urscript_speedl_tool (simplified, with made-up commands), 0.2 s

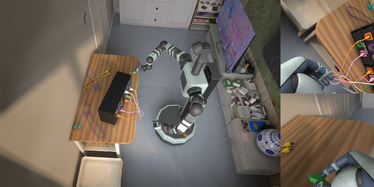R 9 1552 1290, -75 54 -38, -17 40 90, 2, tips 14 28 104, 15 48 106, 6 38 53, -8 36 47. L 196 1439 680, -36 19 91, 40 -86 33, 24, tips 12 -21 104, 18 -58 106, 3 -57 105, -10 -58 102. Base. Camera 1658, 5 83 55, 100 -5 0

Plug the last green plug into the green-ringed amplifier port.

right: speedl(in_tool([-0.119, -0.132, -0.130, 0.61, -0.10, 0.41]), a=5)
right: rq_move(255)
right: set_thumb([0.000, 0.000, 0.000])
right: set_index([-0.001, -0.005, -0.004])
right: set_middle([0.000, 0.000, 0.000])
right: set_ring([0.000, 0.000, 0.000])
left: speedl(in_tool([0.000, 0.000, 0.000, 0.00, 0.00, 0.00]), a=5)
left: rq_move(181)
left: set_thumb([0.000, 0.000, 0.000])
left: set_index([0.000, 0.000, 0.000])
left: set_middle([0.000, 0.000, 0.000])
left: set_ring([0.000, 0.000, 0.000])
set_base([0.000, 0.000, 0.00])
